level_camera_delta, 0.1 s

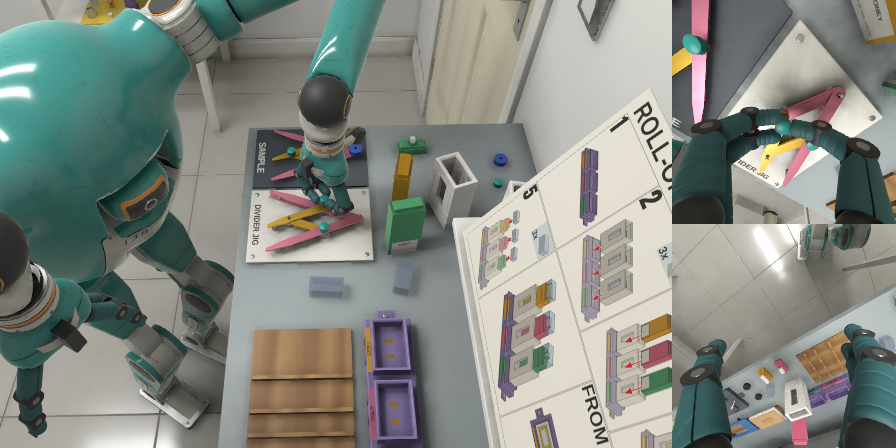R -283 613 244, 0 100 0, 49 0 87, 126, tips 0 -75 146, 12 74 147, -12 74 147. L -24 786 607, -2 100 2, 64 3 -77, 6, tips 0 14 129, 12 -10 130, -12 -10 131. Base. Camera 823, 0 81 58, 100 1 0

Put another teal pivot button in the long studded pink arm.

L499503500501500500494t500498499i500502499m500502499
